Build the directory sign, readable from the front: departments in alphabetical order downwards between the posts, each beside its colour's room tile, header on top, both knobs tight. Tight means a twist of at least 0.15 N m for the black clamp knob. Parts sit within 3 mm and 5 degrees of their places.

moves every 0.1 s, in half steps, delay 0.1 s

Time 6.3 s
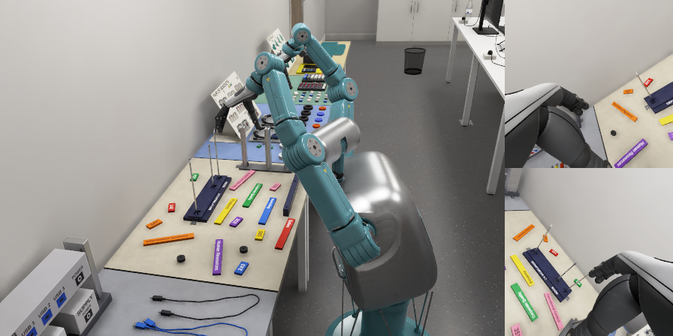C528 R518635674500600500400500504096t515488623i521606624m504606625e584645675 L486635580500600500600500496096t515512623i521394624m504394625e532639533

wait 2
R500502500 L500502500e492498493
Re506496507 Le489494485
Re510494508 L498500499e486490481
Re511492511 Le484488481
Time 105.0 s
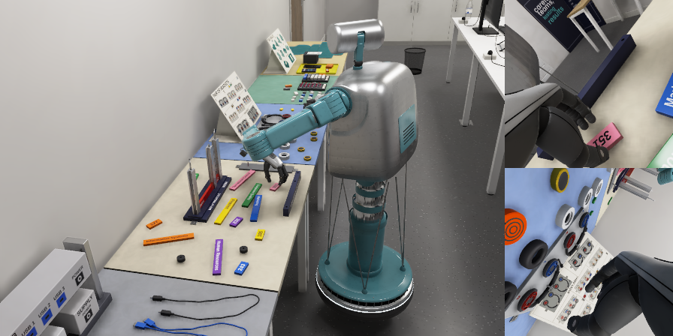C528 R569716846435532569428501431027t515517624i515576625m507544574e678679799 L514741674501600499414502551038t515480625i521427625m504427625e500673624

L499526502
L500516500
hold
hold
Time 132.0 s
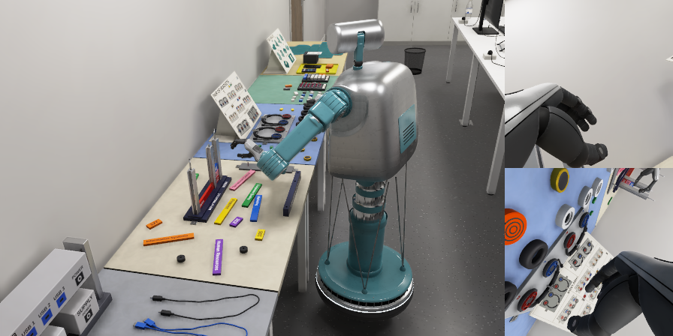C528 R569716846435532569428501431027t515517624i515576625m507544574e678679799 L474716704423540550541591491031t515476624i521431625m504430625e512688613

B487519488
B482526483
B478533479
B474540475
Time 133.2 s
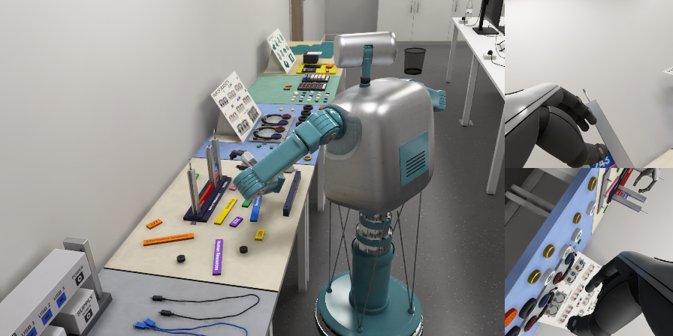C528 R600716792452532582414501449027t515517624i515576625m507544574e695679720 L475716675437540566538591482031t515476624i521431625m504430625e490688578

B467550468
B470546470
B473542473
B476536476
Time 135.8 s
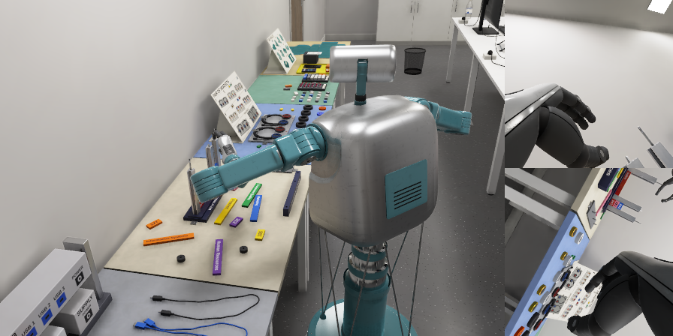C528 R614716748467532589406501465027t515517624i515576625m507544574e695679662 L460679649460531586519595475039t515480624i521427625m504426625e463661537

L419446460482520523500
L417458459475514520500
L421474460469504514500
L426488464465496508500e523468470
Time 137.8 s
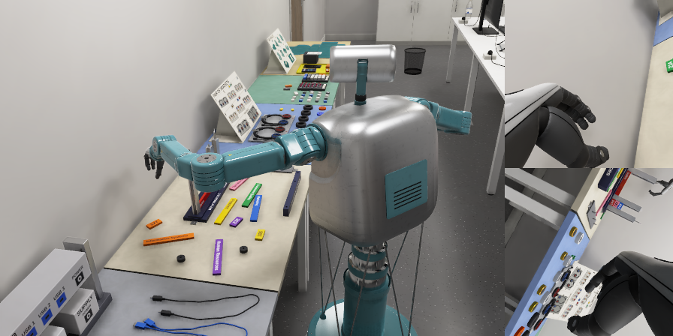C528 R614716748467532589406501465027t515517624i515576625m507544574e695679662 L401694619479597515554524419039t515480624i521427625m504426625e464650533

L470602488487482478500
L475604492490486483500
L481608493492490488500
L487606495495494491500
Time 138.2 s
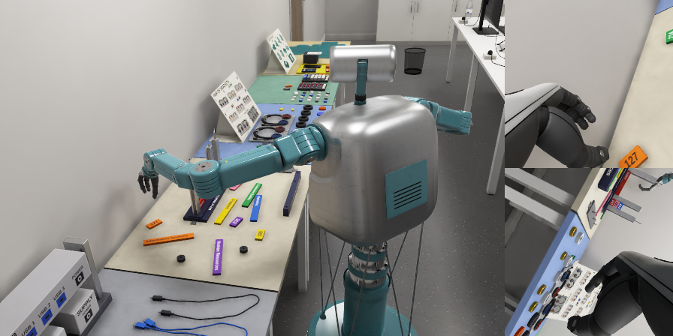C528 R614716748467532589406501465027t515517624i515576625m507544574e695679662 L395715616494600504566507425039t515480624i521427625m504426625e462662543

L493590495496496494500
L496568499
L498538499
L500514500
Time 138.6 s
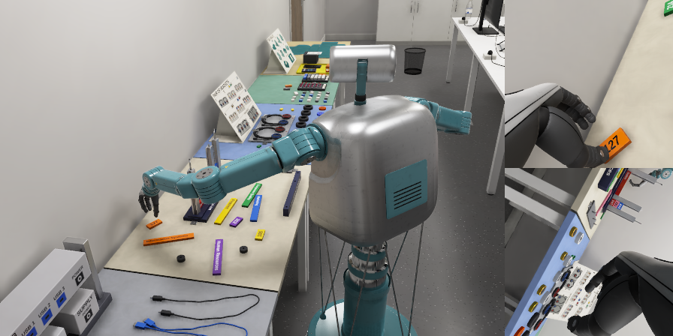C528 R614716748467532589406501465027t515517624i515576625m507544574e695679662 L393734615499600501569501427039t515480624i521427625m504426625e462671550

L500500500500498500500
hold
hold
L500510500
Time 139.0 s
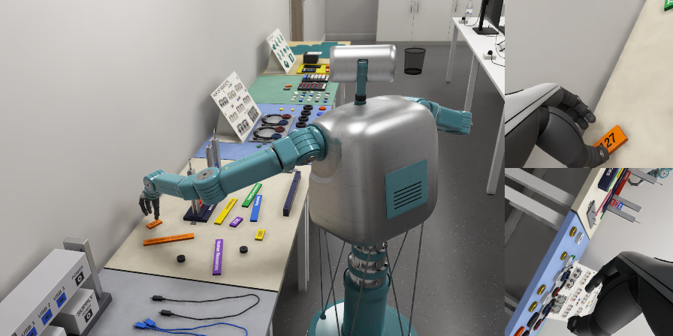C528 R614716748467532589406501465027t515517624i515576625m507544574e695679662 L393736615499600501569501428039t515480624i521427625m504426625e462672551

L500520500
L500532500
L500538500
L501536498
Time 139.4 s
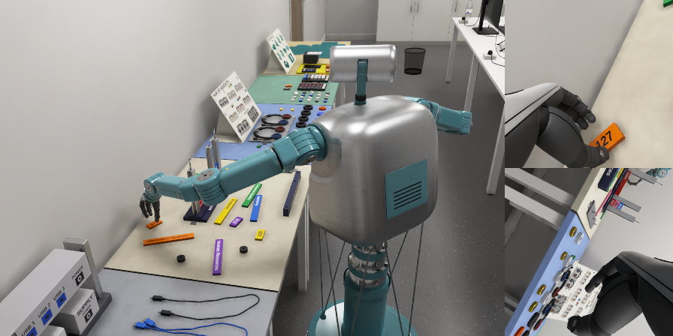C528 R614716748467532589406501465027t515517624i515576625m507544574e695679662 L393740615499600501569501428039t515480624i521427625m504426625e463673552

L501528498
L501514498
hold
hold
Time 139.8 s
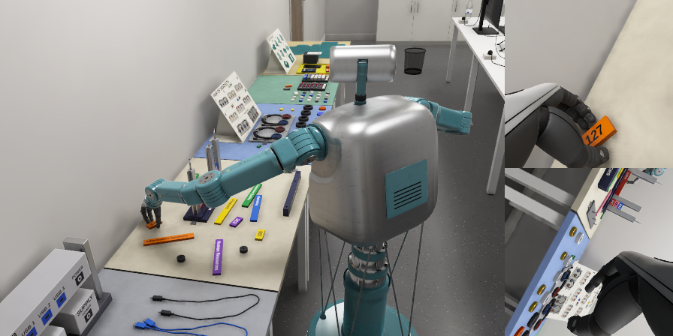C528 R614716748467532589406501465027t515517624i515576625m507544574e695679662 L393746615499600501569501428039t515480624i521427625m504426625e463676554

Lt501496500i500502500m500502500
Lt501494500i500504500m500504500
Lm500504500
Lt500495500i500504500m500504500
Lt500495500i500503500m500504500
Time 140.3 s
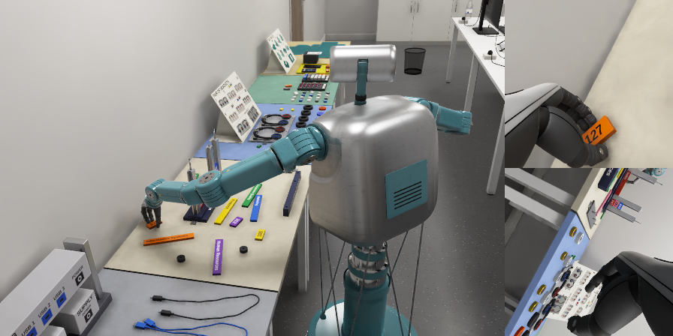C528 R614716748467532589406501465027t515517624i515576625m507544574e695679662 L393746615499600501569501428032t515476624i521430625m504429625e463676554

Li500503501m500504501
Lt500495500i500503501m500504501
Lt500499500i500505500m499500500
Lt500498499i500502499m500501499
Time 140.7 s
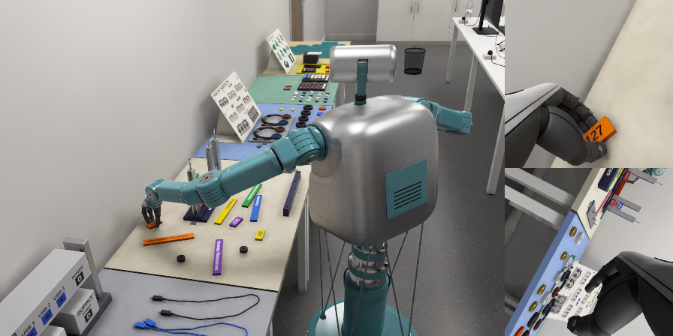C528 R614716748467532589406501465027t515517624i515576625m507544574e695679662 L393746615499600501569501428025t515473625i521433626m504434626e463676554

L500504500t501490497i499505498m500504498
Lt501483495i499509497m501506498
Lt502479494i499513497m500507498
L499500502i500513496
L499488502
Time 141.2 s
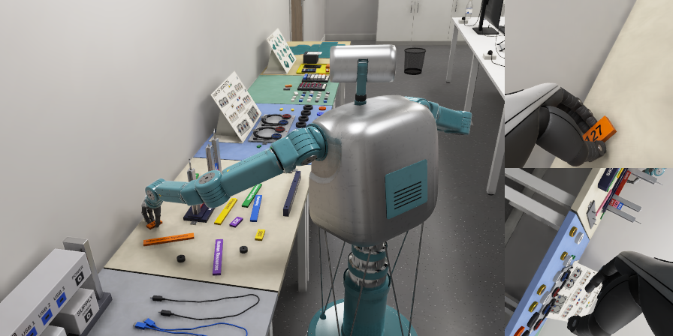C528 R614716748467532589406501465027t515517624i515576625m507544574e695679662 L393746615499600501569501428023t515472624i521435625m504434625e463676554

L499472502
L500452500501502503500i499512496e492468477
L501436498503504503500
L503416499512510509500
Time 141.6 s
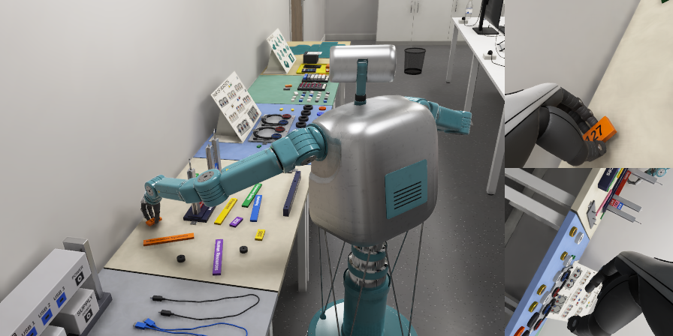C528 R614716748467532589406501465027t515517624i515576625m507544574e695679662 L393740615499600501569502427022t515472624i522435625m504435625e462673552

L506398502518516516500
L511390504521520519500
L518392509524522520500
L522396515526520521500
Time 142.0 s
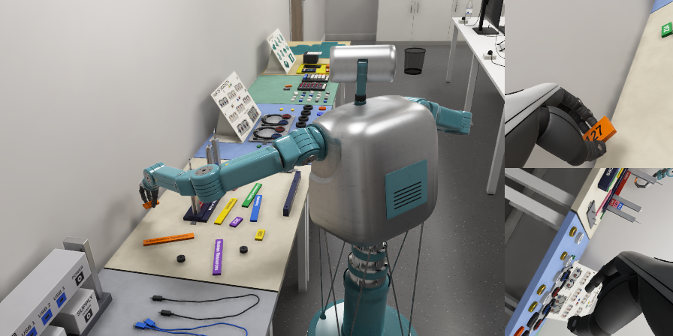C528 R614716748467532589406501465027t515517624i515576625m507544574e696679662 L394720616489599512560517422022t515472624i521435625m504435625e462662540

L523400518525518523500
L528404522525516523500
L533410526525516523500
L537416532527514524500
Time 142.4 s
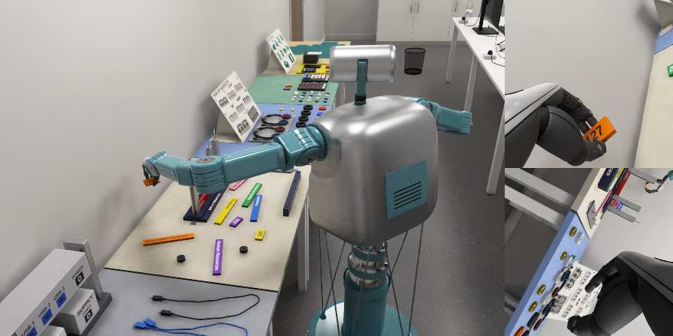C528 R614716748467532589406501465027t515517624i515576625m507544574e696679662 L399698620476591533544540420022t515472624i521435625m504435625e465649531

L542420536527512524500
L547428540527508524500
L551434546529506524500
L555442552531504525500
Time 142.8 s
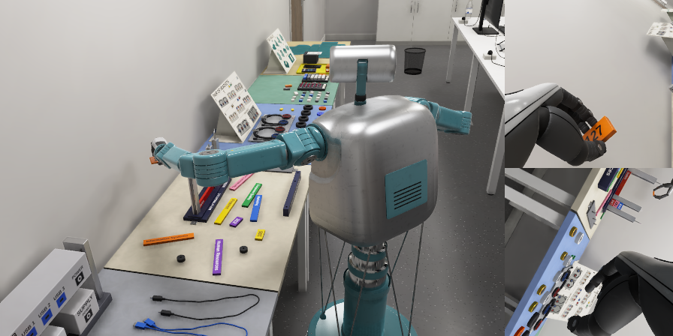C528 R614716748467532589406501465027t515517624i515576625m507544574e696679662 L407680628464578552528562427022t515472624i521435625m504435625e468643526

L558448555532502523500
L562456557530500523500
L563462559529496524500
L566470562530492523500
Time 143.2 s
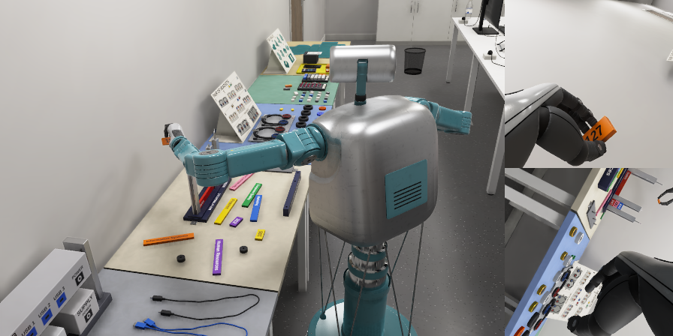C528 R614716748467532589406501465027t515517624i515576625m507544574e696679662 L419668640452557567515580442022t515472624i521435625m504435625e467644527

L567480565531490521500
L566490567531486521500e480586567
L568496568529482520500
L570504568527480519500
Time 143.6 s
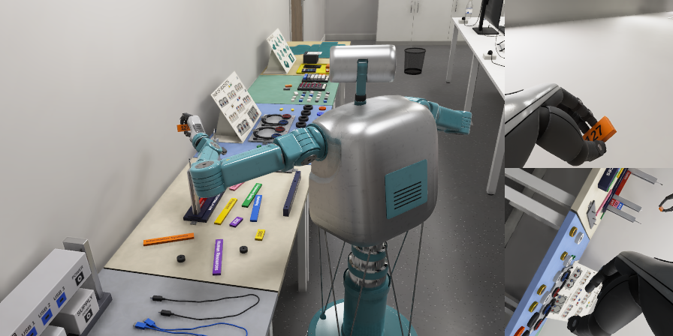C528 R614716748467532589406501465027t515517624i515576625m507544574e695679662 L432663654440533573505592462022t515472624i521435625m504435625e463659537

L567518565526476515500
L561526563525474512500
L559534562523472511500
L555542556522468509500
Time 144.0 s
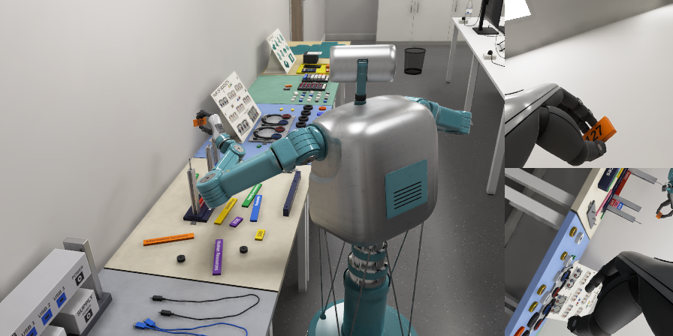C528 R614716748467532589406501465027t515517624i515576625m507544574e695679662 L446665668425512565498598481022t515472624i521435625m504435625e465681560

L551552550519468505500
L541560542516466502500e570558601
L533566537513466499500e572544595
L523570528512466498500e575534583
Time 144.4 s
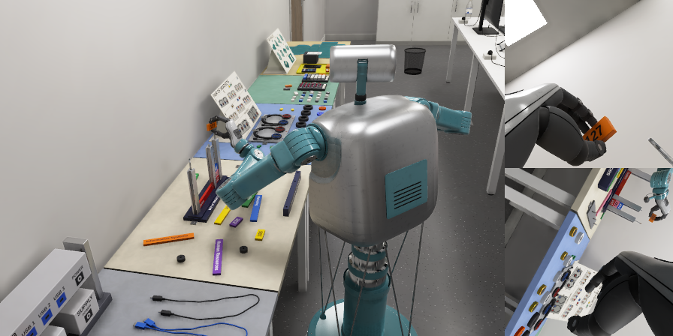C528 R614716748467532589406501465027t515517624i515576625m507544574e695679662 L455675677411499546496600494022t515472624i521435625m504435625e478697583

L512570520508468497500e571524571
L490548513503480497500
L472524511501492498500
L467512506
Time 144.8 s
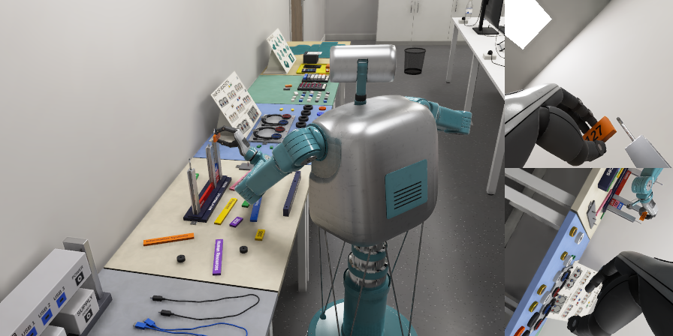C528 R614716748467532589406501465027t515517624i515576625m507544574e696679662 L458688682403498526498600500022t515472624i521435625m504435625e492702597

L474508505
L486504503
hold
hold
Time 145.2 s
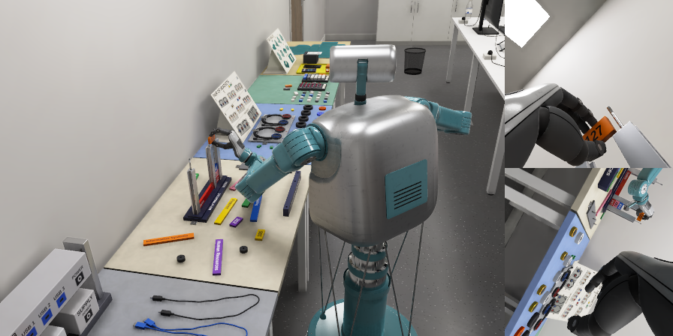C528 R614716748467532589406501465027t515517624i515576625m507544574e695679662 L452690683403498525498600500022t515472624i521435625m504435625e492701599

Lt501480494
hold
L501504503
L501506503498498499500
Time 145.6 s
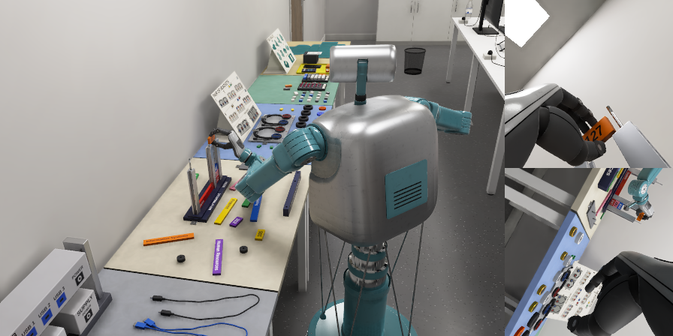C528 R614716748467532589406501465027t515517624i515576625m507544574e695679662 L452690683403499525499600500022t515472624i521435625m504435625e492701599

L501508503
L500508500
L500510500
L500510500
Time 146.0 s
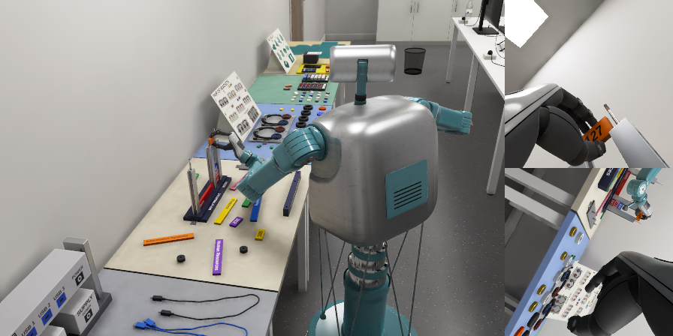C528 R614716748467532589406501465027t515517624i515576625m507544574e695679662 L452692683403499525499600499022t515472624i521435625m504435625e493702599

L500510500
L500510500
hold
hold
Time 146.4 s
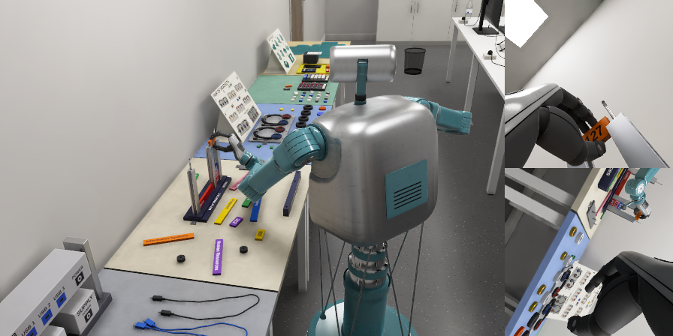C528 R614716748467532589406501465027t515517624i515576625m507544574e695679662 L452694683403499525499600499022t515472624i521435625m504435625e493702600

hold
L500516500
L500532500
L502548501
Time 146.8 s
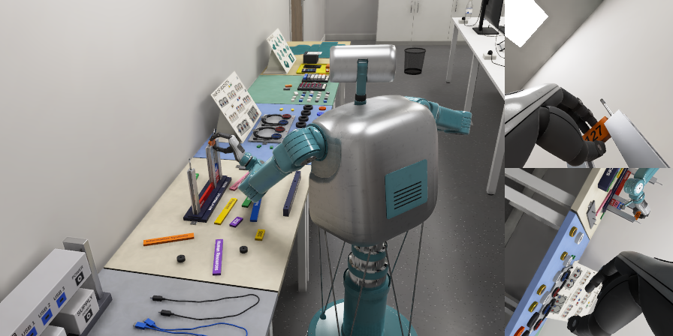C528 R614716748467532589406501465027t515517624i515576625m507544574e695679662 L452696683403499525499600499022t515472624i521435625m504435625e494702600

L500556500498500499500
L500558500497500490500
L497556501495500481500
L496546500494500478500e505506498
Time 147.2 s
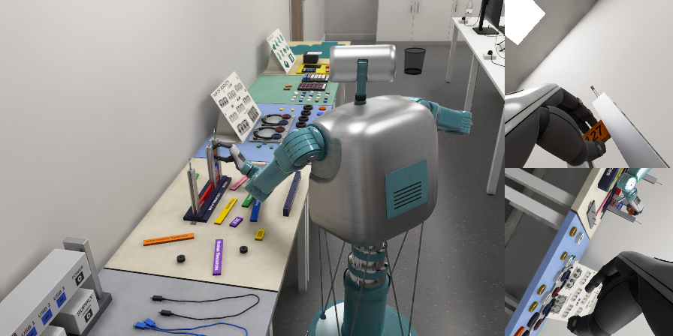C528 R614716748467532589406501465027t515517624i515576625m507544574e695679662 L452708683403504525503600498022t515472624i521435625m504435625e499704603

L496534500495500481500
L496520500
hold
L496502500499500497500i500510497
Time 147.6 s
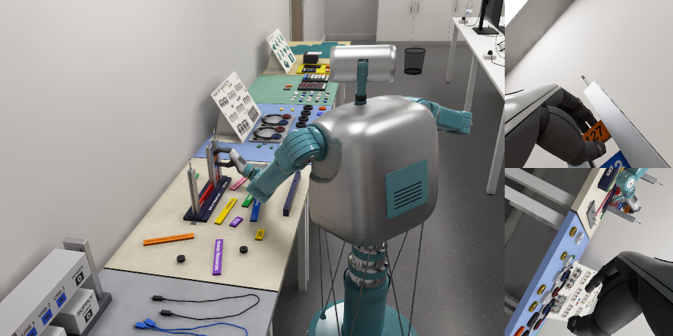C528 R614716748467532589406501465027t515517624i515576625m507544574e696679662 L452714683404514524513599495022t514472624i521436625m504435625e501705602

L496502500
hold
Lt502484496i499508498m500505499
L496504500t501495499i500503500m500502500
L496506500t500501500i500499500m500499500
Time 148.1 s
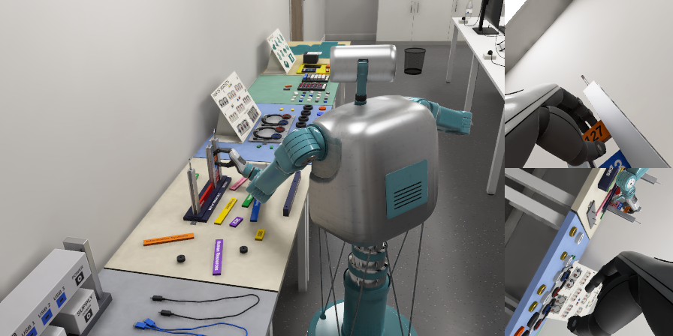C528 R614716748467532589406501465027t515517624i515576625m507544574e695679662 L452714683404514525514599495023t514473624i521435625m504435625e501705602

Lt500501500i500499500
Lt500501500i500498500m500498500
L503500499t500502500i500497500m500497500
L510500497499500497500i500497500m500496500
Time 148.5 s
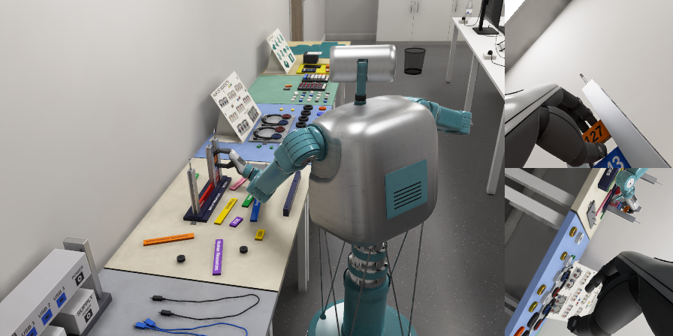C528 R614716748467532589406501465027t515517624i515576625m507544574e695679662 L452715683404515524514599495027t514475625i521433625m504433625e501705602

L512502498i500499500m500498500
L514500497499500497500
L531494493
L548486487501500498500i500499500
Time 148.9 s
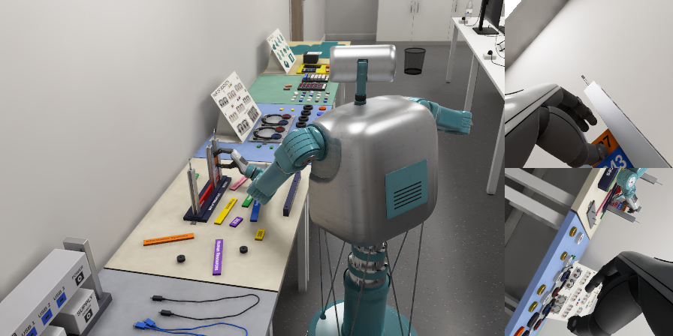C528 R614716748467532589406501465027t515517624i515576625m507544574e695679662 L455715682404517524516599494031t514477625i521432625m504431625e501706601

L556484483
L553484485
L533492492i500499500m501499500
L512496498
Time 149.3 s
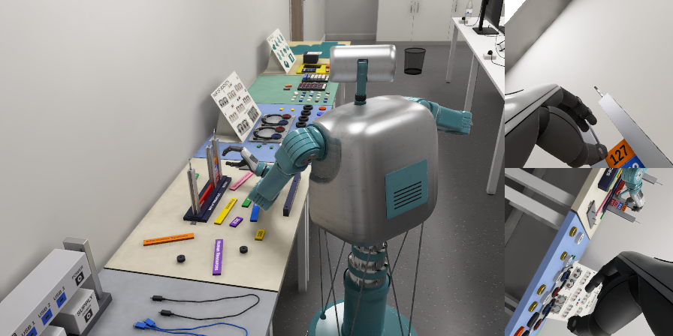C528 R614716748467532589406501465027t515517624i515576625m507544574e695679662 L466712679405518525517598495031t514477625i521431625m504431625e502710597

hold
hold
R484506481498498506500 L508482484
R468514462494498510500 L520462467e474504468
R453516440490496515500 L529444449e467504457
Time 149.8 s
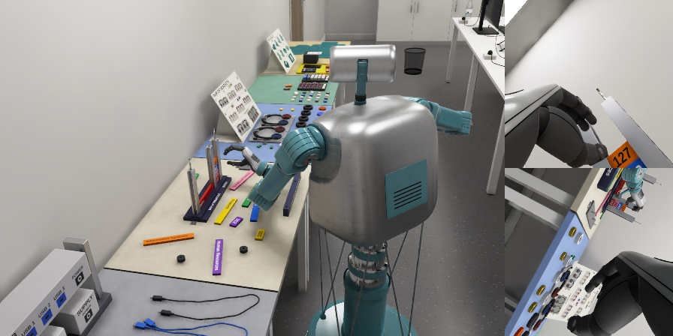C528 R613717747466532588407500464027t515517624i515575625m507544574e695680661 L467710678405517524517598495032t514477625i521430625m504430625e502710595

R443516426487494521500 L534434442e479510449
R441510421488496525500 L531438448e497514454
R444502420488498525500 L525450458
R453496430489498522500 L513472477
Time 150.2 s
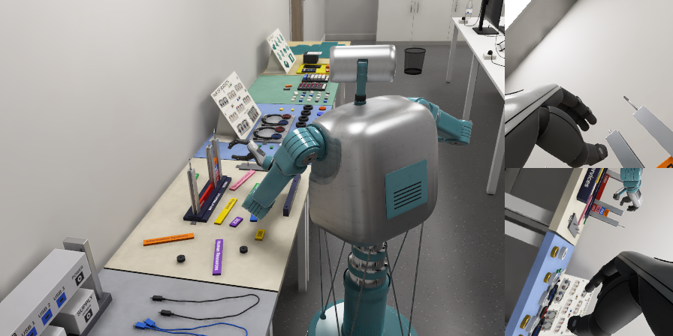C528 R601720732459534585409483462027t515517624i515575625m507544574e694688655 L474698667405518525517598494032t514477625i521430625m504430625e498712585

R466494446492498516500
R481496471494498509500 L500500500
L500500500
R498500499499500502500
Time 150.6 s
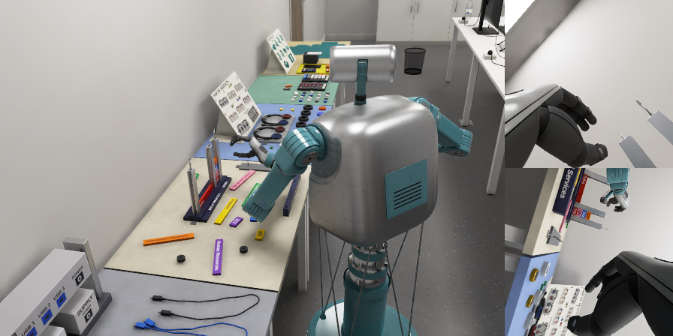C528 R594719720454534582412470463027t515517624i515575625m507544574e693694649 L475694664405518524517598495032t514477625i521430625m504430625e497713583

hold
hold
hold
B500499503
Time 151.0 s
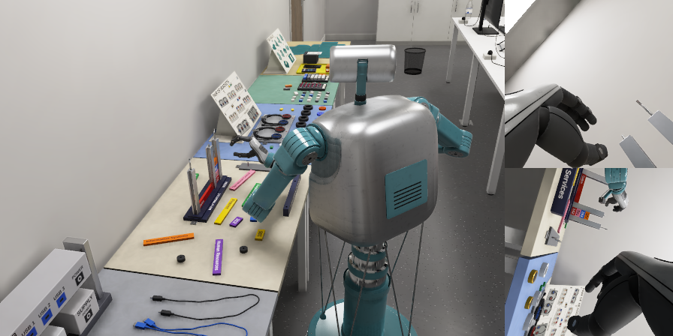C528 R593719720454534582412469463027t515517624i515575625m507544574e692694648 L475694664405517524517598495032t514477625i521430625m504430625e497713583

B500497510
B500496517
B500494523
B500492530
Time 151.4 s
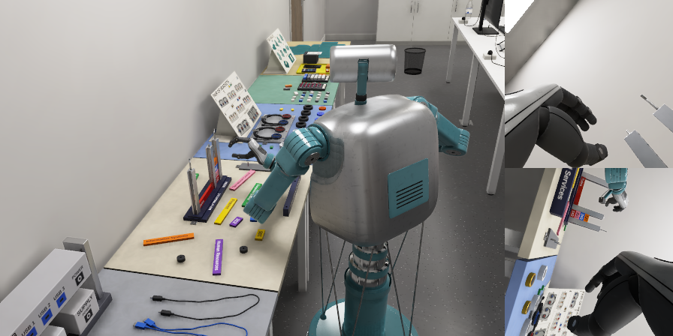C528 R589719721451534580414469460027t515517624i515575625m507544574e691694651 L473694660404517521517598495032t514477625i521430625m504430625e498713581

B501490536
B501489542
B501488548
B500487553
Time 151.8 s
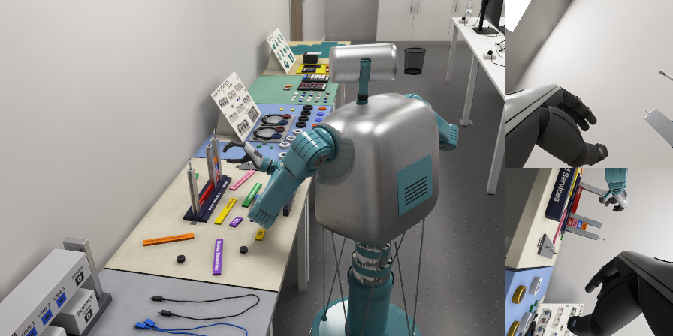C528 R576719722442534574419469450027t515517624i515575625m507544574e686694664 L468694648402517509517598497032t514477625i521430625m504430625e502713573

B500485558
B501483563
B501482568
B501482571
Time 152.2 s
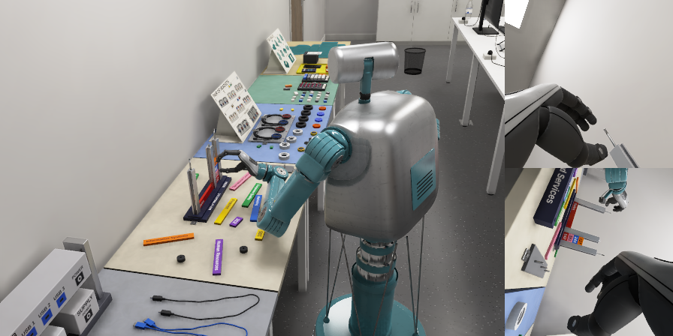C528 R555719720429534562429469436027t515517624i515575625m507544574e675694682 L463694627402517491517598500032t514477625i521430625m504430625e510713560

B502481574
B502480577
B501480579
B501479581
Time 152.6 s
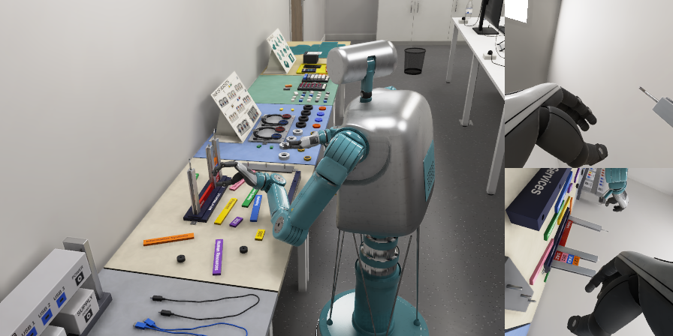C528 R530719712417534544446469422027t515517624i515575625m507544574e656695703 L462694601407518469517598504032t514477625i521430625m504430625e522713546

B502479582
B502479583
B502479583
B501478582
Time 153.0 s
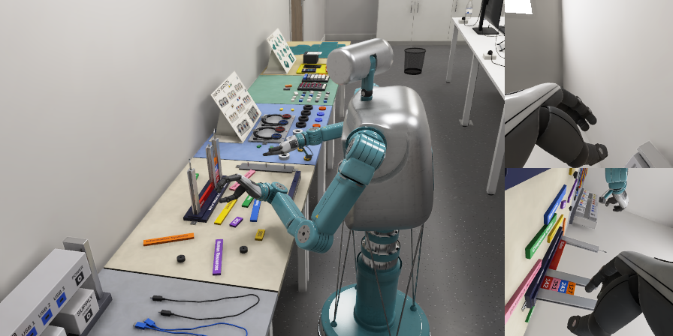C528 R506719697408534521468469410027t515517624i515575625m507544574e629695720 L468694572418518446515598509032t514477625i521430625m504430625e540713535

B501479581
B502480579
B502480577
B501480575
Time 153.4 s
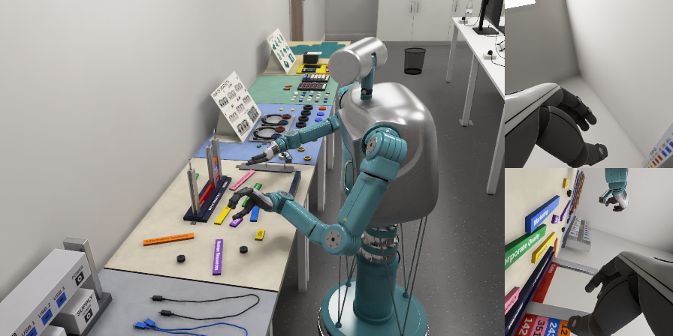C528 R486719677406534498491469405027t515517624i515575625m507544574e600695730 L480694546433518428513598512032t514477625i521430625m504430625e560713528

B501482571
B501483567
B501484563
B501485559
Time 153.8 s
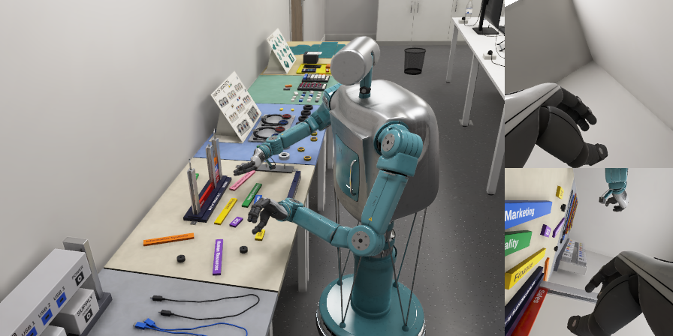C528 R474719656409534478512469405027t515517624i515575625m507544574e573694732 L496694527451518415510598515032t514477625i521430625m504430625e578713527

B501486554
B501487548
B500489542
B500491536
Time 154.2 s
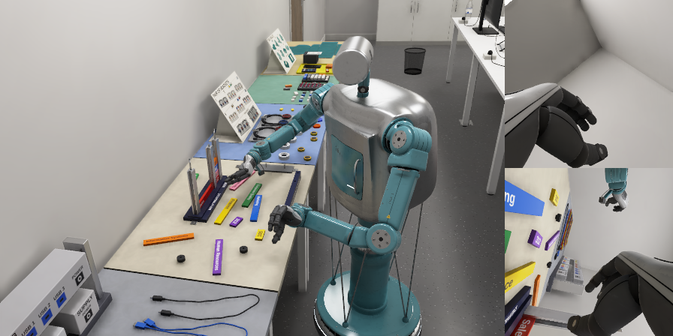C528 R468719639413534463527469409027t515517624i515575625m507544574e552694730 L510694516465517408507598516032t514477625i521430625m504430625e592713528

B500492530
B500494523
B500496517
B500498510
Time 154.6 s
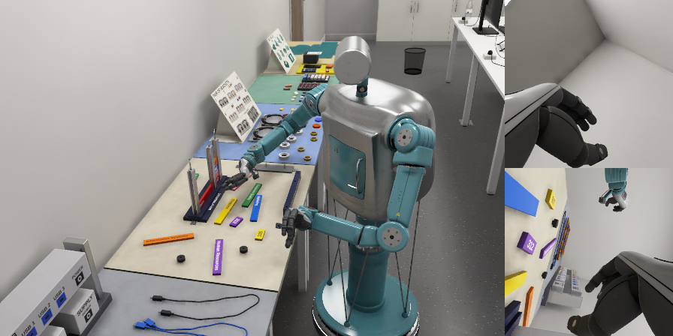C528 R466719630417534456534469411027t515517624i515575625m507544574e541694727 L519694510473517405506598516032t514477625i521430625m504430625e600713530

hold
hold
hold
hold
R514500508497492497500t500503500i500498500
